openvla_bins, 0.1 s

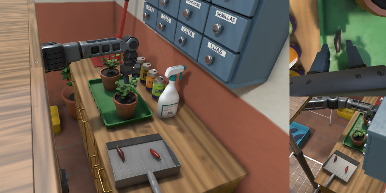R -74 -57 1132, -1 89 45, -80 27 -54, 38. Camera 698, 7 -81 -58

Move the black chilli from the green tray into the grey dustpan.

127 132 130 128 128 128 103
